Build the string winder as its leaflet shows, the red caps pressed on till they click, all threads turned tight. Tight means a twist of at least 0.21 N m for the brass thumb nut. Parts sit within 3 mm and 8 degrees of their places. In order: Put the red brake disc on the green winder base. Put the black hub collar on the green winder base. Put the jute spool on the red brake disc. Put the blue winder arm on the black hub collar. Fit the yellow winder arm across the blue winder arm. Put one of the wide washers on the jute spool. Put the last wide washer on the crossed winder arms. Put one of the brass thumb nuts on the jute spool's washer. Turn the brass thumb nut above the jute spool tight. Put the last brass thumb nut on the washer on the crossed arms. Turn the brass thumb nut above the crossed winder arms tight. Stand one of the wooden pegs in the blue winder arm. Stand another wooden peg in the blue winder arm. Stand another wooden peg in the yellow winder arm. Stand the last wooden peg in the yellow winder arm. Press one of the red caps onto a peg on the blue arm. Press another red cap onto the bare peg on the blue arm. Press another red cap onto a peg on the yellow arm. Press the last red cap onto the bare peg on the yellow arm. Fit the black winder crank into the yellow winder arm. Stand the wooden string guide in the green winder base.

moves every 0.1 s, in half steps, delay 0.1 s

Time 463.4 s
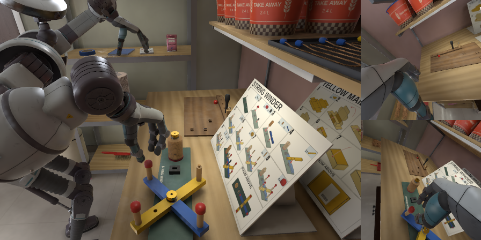C528 R482586370500600499560501580028t521534653i534583655m509582655e371578318 L441550530500600500409500459119t521514652i530370654m506370654e375504627

R532506624503490500500e564472498
R535508624502488499500e574464501
R535510624502488499500e579462505
R535510624502486499500e584458508
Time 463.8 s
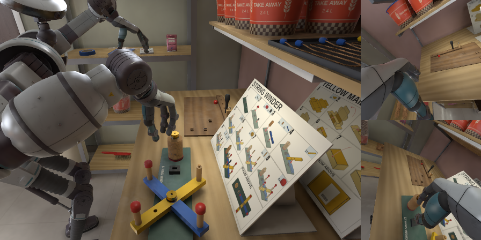C528 R489588397500600499554501584028t521534653i534583655m509582655e387570318 L441550530500600500409500459119t521514652i530370654m506370654e375504627

R537512623502486499500e591450513
R540514621502484499500
R541514620502484499500
R541514620503484498500
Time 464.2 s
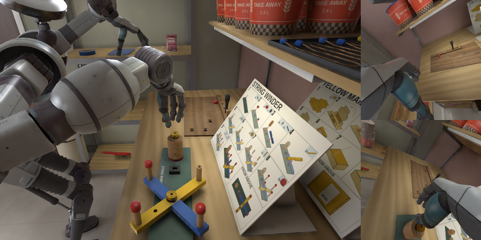C528 R497590423500600499544501590028t521534653i534583655m509582655e408559322 L441550530500600500409500459119t521514652i530370654m506370654e375504627

R541516620502482499500
R543516618502482499500
R547516617502482499500
R549516616502480499500
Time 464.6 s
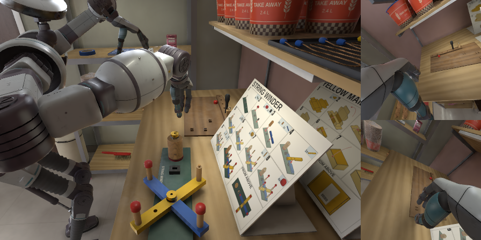C528 R505594448500600499532501595028t521534653i534583655m509582655e431546333 L441550530500600500409500459119t521514652i530370654m506370654e375504627

R550516615502480499500e601452576
R549518613502480499500e597462584
R551518612502480499500e595474591
R554518613503480498500e589478596
